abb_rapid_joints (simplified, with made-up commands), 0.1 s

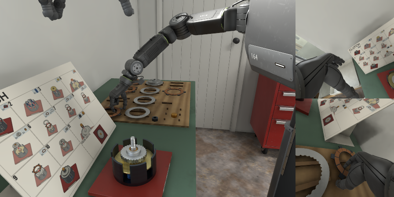R joints 85 54 -120 81 96 -19 -5, 579 -303 22, 0 0 -100, 88 48 0, 24, tips 13 14 105, 13 64 106, 5 37 62, -8 34 56, -18 33 50. L joints 144 48 -124 102 98 -67 49, 538 223 420, 0 0 -100, -100 0 0, 81, tips 13 10 103, 18 -89 104, 3 -90 105, -11 -90 102, -24 -88 86. Torso joints 793. Base. Camera 477 526 410, -4 -92 -38, -100 5 -3
T_ROB_R: MoveAbsJ [85.1,54.0,-119.9,80.7,96.4,-19.3,-5.0], v10, fine, tool0;
T_ROB_R: g_MoveTo 23.9;
T_ROB_R: Set_thumb [12.7,13.9,104.7];
T_ROB_R: Set_index [12.6,64.1,105.6];
T_ROB_R: Set_middle [5.4,36.5,62.2];
T_ROB_R: Set_ring [-7.9,33.9,55.6];
T_ROB_R: Set_little [-18.1,32.6,50.1];
T_ROB_L: MoveAbsJ [144.1,47.8,-123.9,101.9,97.5,-67.4,49.2], v10, fine, tool0;
T_ROB_L: g_MoveTo 80.6;
T_ROB_L: Set_thumb [12.6,10.4,103.3];
T_ROB_L: Set_index [17.7,-89.0,104.3];
T_ROB_L: Set_middle [3.4,-89.5,105.2];
T_ROB_L: Set_ring [-10.5,-90.1,102.1];
T_ROB_L: Set_little [-23.7,-87.9,85.7];
Set_torso [792.6];
Set_base [0.0,0.0,0.0];

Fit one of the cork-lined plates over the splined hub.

T_ROB_R: MoveAbsJ [86.0,53.5,-120.3,80.7,96.0,-21.1,-4.2], v40, fine, tool0;
T_ROB_R: g_MoveTo 24.3;
T_ROB_R: Set_thumb [12.6,14.0,104.7];
T_ROB_R: Set_index [12.6,65.1,104.7];
T_ROB_R: Set_middle [5.4,36.5,62.3];
T_ROB_R: Set_ring [-7.9,33.9,55.7];
T_ROB_R: Set_little [-18.0,32.6,50.2];
T_ROB_L: MoveAbsJ [144.2,47.8,-123.9,101.9,97.5,-67.4,49.2], v10, fine, tool0;
Set_base [0.1,-0.1,0.0];
